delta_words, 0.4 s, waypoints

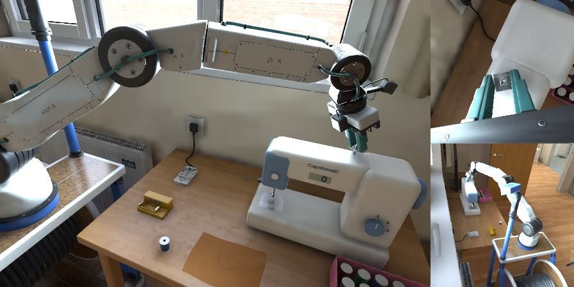R 377 299 553, 47 87 11, 25 -1 -97, 23. Camera 611, 2 49 87, 100 -4 0

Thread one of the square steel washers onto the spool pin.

R down 15 close 23
